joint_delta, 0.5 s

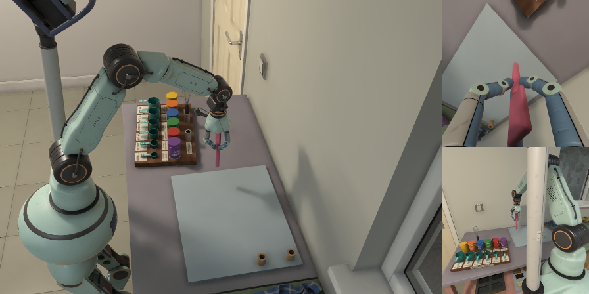R joints -13 22 97 -2 55 -1, 493 111 208, 2 0 -100, 97 25 2, 11, tips 0 -12 146, 13 8 146, -12 7 146. Torso joints 308. Base. Camera 223 -1117 1344, 17 72 -67, 98 -19 4

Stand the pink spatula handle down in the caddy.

R361503491484510769489t500518490i478487485m522488485 B500500500
